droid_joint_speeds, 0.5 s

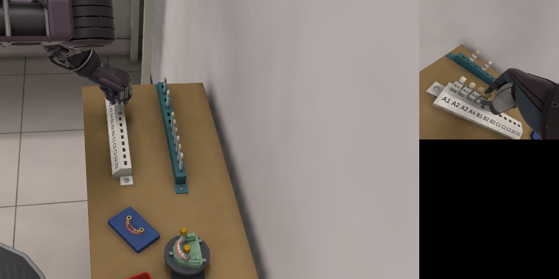R joints 86 4 -131 99 -140 80 -41, 481 3 69, 12 -5 -99, 93 -36 13, 6, tips 13 26 104, 13 53 106, 5 37 60, -9 35 52, -19 33 47. Torso joints 828. Base. Camera 215 -922 908, 35 62 -70, 92 -38 12

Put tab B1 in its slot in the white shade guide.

[0.17, 0.10, 0.08, -0.39, 0.17, -0.47, -0.56, 0.92, 0.000, 0.000, 0.000, 0.000, 0.000, 0.000, 0.000, 0.000, 0.003, 0.000, 0.000, 0.003, -0.001, 0.001, 0.002, 0.000, 0.000, 0.000, 0.000]
